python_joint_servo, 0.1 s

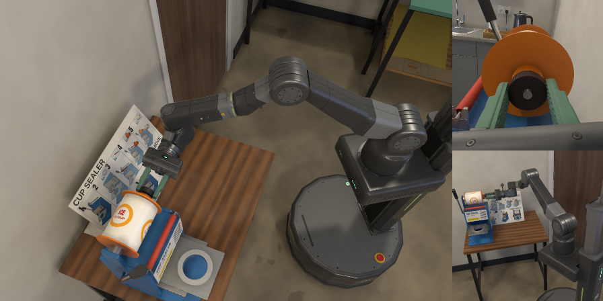R joints 12 69 39 96 71 -120, 856 47 345, 53 85 0, 83 -52 19, 41. Torso joints 483. Base. Camera 742 548 1296, -12 -52 -84, -98 21 1
arm.servo_j([0.217, 1.198, 0.686, 1.682, 1.242, -2.098])
arm.gripper.move(0.041)
torso.move(0.483)
base.move(0.000, 0.000, 0.000)

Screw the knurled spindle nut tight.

arm.servo_j([0.216, 1.198, 0.689, 1.684, 1.242, -1.626])
arm.gripper.move(0.031)
